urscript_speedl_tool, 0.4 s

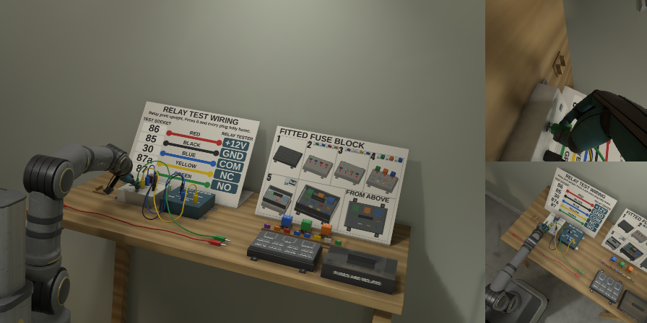R -264 576 1630, 59 65 47, -60 -4 80, 0, tips 12 32 103, 13 50 105, 6 38 52. Base. Camera 640, 3 27 96, 99 -11 0

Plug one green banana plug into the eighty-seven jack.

speedl(in_tool([0.013, -0.001, 0.012, 0.00, 0.00, 0.00]), a=5)
rq_move(254)
set_thumb([-0.002, -0.015, 0.010])
set_index([-0.004, 0.013, 0.008])
set_middle([0.000, 0.000, 0.000])
set_base([0.000, 0.000, 0.000])
